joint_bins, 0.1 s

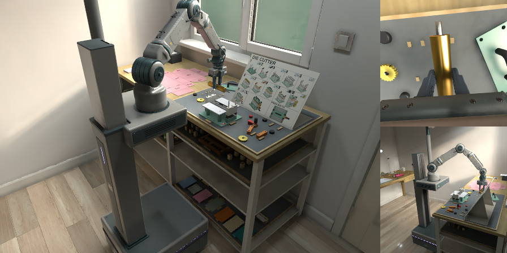R joints -20 53 -7 88 9 40 -81, 619 146 70, 0 0 -100, 100 -2 0, 31. Torso joints 587. Base. Camera -490 -985 738, 53 67 -52, 78 -63 -2

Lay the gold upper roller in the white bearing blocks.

132 119 128 141 128 124 123 0 128 128 128 128
